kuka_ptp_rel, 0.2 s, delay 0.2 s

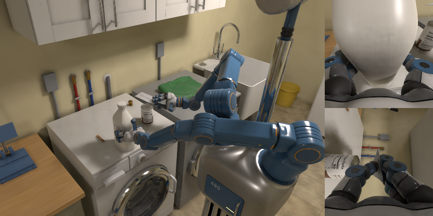R joints -18 -66 -126 123 -89 -57 -12, 12 -605 180, 67 -74 0, 0 0 100, 0, tips 0 -11 115, 15 7 119, -15 8 120. L joints -53 102 13 52 111 27 -64, 258 -550 116, -10 -95 -31, -100 10 1, 81, tips 0 51 116, 15 -53 117, -15 -51 118. Torso joints 290. Camera 847 340 932, -58 -62 -54, -74 68 2

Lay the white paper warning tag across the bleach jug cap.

R: PTP_REL {A1 1.76, A2 5.83, A3 4.10, A4 3.63, A5 -1.25, A6 0.58, A7 4.25}
L: GRIP(66.1)
